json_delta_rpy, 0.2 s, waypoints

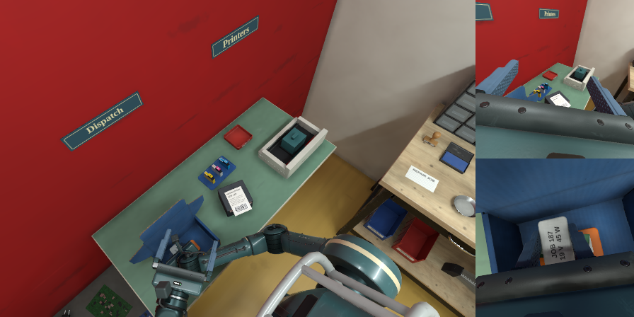R 530 56 48, 58 -4 -81, -5 -100 2, 43. L 399 26 448, 52 -85 -7, -85 -51 -14, 110. Base. Camera 192 82 1141, 35 -39 -85, -73 -68 0

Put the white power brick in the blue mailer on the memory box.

{"right": {"position": {"x": -1.0, "y": 0.0, "z": -1.0}, "grip": 0.53}, "left": {"position": {"x": 0.3, "y": -0.1, "z": -0.1}}, "base": {"forward": 0.1, "left": -0.3, "turn_left": 0.0}}
